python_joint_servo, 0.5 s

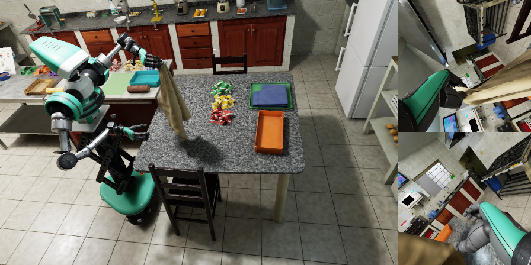R joints 14 54 -57 135 -44 -76 173, 443 -150 1089, 87 47 -14, 47 -88 -1, 65, tips 15 7 124, 21 87 125, 4 87 125, -13 88 121, -28 90 109. L joints 122 46 -92 107 71 -42 -30, 559 51 1416, 93 9 -36, -9 100 0, 0, tips 10 -53 118, 20 -55 125, 2 -63 128, -13 -51 122, -28 -52 109. Torso joints 376. Base. Camera 1069 -1245 2109, -19 71 -68, 98 14 -13
right.servo_j([0.249, 0.947, -0.991, 2.354, -0.776, -1.331, 3.013])
right.gripper.move(0.065)
right.move_thumb(0.015, 0.007, 0.124)
right.move_index(0.021, 0.087, 0.125)
right.move_middle(0.004, 0.087, 0.125)
right.move_ring(-0.013, 0.088, 0.121)
right.move_little(-0.028, 0.090, 0.109)
left.servo_j([2.137, 0.804, -1.609, 1.865, 1.247, -0.728, -0.524])
left.gripper.move(0.000)
left.move_thumb(0.010, -0.053, 0.118)
left.move_index(0.020, -0.055, 0.125)
left.move_middle(0.002, -0.063, 0.128)
left.move_ring(-0.013, -0.051, 0.122)
left.move_little(-0.028, -0.052, 0.109)
torso.move(0.376)
base.move(0.000, 0.000, 0.000)

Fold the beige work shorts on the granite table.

right.servo_j([0.149, 0.759, -0.976, 2.344, -0.924, -1.407, 2.902])
right.gripper.move(0.066)
right.move_thumb(0.015, 0.006, 0.124)
right.move_ring(-0.013, 0.087, 0.121)
right.move_little(-0.028, 0.091, 0.109)
left.servo_j([2.168, 0.710, -1.624, 1.840, 1.123, -0.869, -0.318])
left.move_thumb(0.019, -0.073, 0.106)
left.move_index(0.020, -0.034, 0.115)
left.move_middle(0.004, -0.045, 0.119)
left.move_little(-0.028, -0.053, 0.109)
